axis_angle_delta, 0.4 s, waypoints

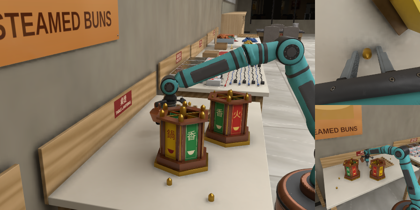R 838 235 15, 0 0 -100, -93 37 0, 38. Camera 417 1602 580, 32 -90 -29, -94 -33 0

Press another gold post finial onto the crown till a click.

position: 0.0 0.0 0.0; rotation: -0.11 0.11 -0.99 0.5; gripper: 0.0
